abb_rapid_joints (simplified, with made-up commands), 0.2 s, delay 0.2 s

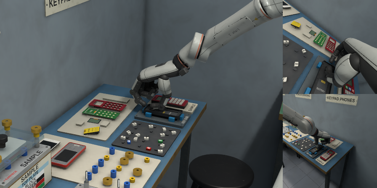R joints 16 14 115 52 20 -77, 671 -86 25, 11 2 -99, 99 10 11, 2, tips 25 50 155, 25 85 157, 9 62 106, -14 57 94, -30 55 85. Torso joints 425. Base. Camera 42 1292 705, 40 -83 -38, -89 -45 5
MoveAbsJ [15.5,14.4,114.6,52.2,20.5,-76.9], v10, fine, tool0;
g_MoveTo 2.0;
Set_thumb [24.7,49.9,154.7];
Set_index [25.2,84.9,156.5];
Set_middle [9.2,61.5,105.7];
Set_ring [-13.9,57.3,94.1];
Set_little [-30.5,55.4,84.9];
Set_torso [424.8];
Set_base [0.0,0.0,0.0];

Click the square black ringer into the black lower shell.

MoveAbsJ [15.5,14.3,114.6,52.6,20.4,-77.3], v10, fine, tool0;
g_MoveTo 5.3;
Set_thumb [23.8,47.0,157.2];
Set_index [25.1,84.7,156.5];
Set_middle [8.9,61.7,106.0];
Set_ring [-13.9,57.4,94.1];
Set_little [-30.2,55.4,85.0];
Set_base [0.1,-0.1,0.0];
